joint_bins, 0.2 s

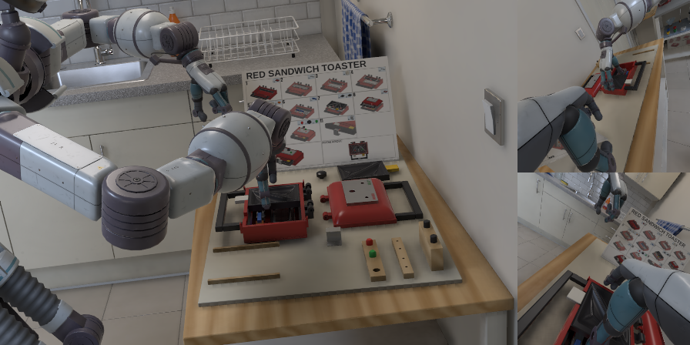R joints 95 37 -77 103 95 -57 -31, 652 41 74, -4 8 -100, 2 100 8, 112, tips 21 -8 153, 30 124 155, 6 125 155. L joints 107 91 -82 135 86 -51 4, 515 314 178, 0 0 -100, -75 66 0, 31, tips 24 -23 137, 24 -95 141, 9 -54 97. Torso joints 434. Base. Camera 740 -1639 754, -6 93 -35, 99 2 -11

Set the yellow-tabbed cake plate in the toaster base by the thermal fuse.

128 128 128 128 128 128 128 241 128 128 128 128 128 128 128 128 128 128 128 128 128 128 128 128 192 127 149 136 130 108 133 126 87 164 128 128 128 128
